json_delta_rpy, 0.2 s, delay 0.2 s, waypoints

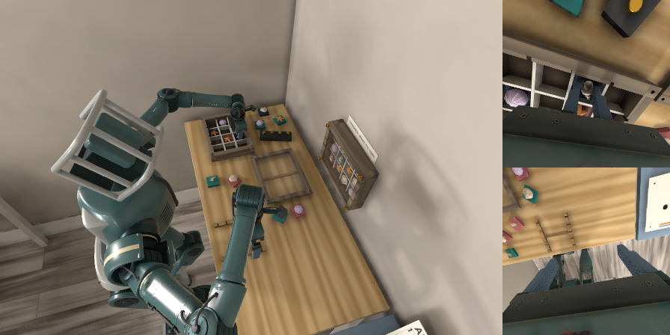R 358 -213 321, 0 0 -100, 0 -100 0, 110. L 496 466 36, 1 0 -100, 9 -100 0, 22. Base. Camera 242 -619 1180, 17 60 -78, 96 -28 0

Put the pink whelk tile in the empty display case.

{"left": {"position": {"x": 1.3, "y": -31.6, "z": 50.0}, "rotation": {"roll": 0.0, "pitch": -0.1, "yaw": -14.5}, "grip": 0.26}, "base": {"forward": 0.2, "left": -0.5, "turn_left": 0.0}}
